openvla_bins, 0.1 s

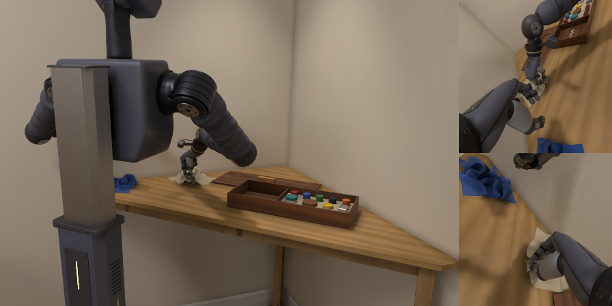R -178 100 1721, -1 97 24, -63 -19 75, 0, tips 15 40 123, 17 55 124, 7 45 63, -10 43 56, -22 42 51. L -333 -14 1646, -1 97 23, -93 8 -37, 34, tips 15 -22 124, 24 -72 125, 6 -72 125, -10 -40 66, -21 -39 60. Base. Camera 550, 1 -97 -24

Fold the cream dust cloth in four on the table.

128 127 126 128 128 128 0 128 128 128 128 128 128 128 128 128 128 128 128 128 128 128 128 128 128 128 128 128 91 128 128 128 128 128 128 128 128 128 128 128 128 128 128 128 128 128 128
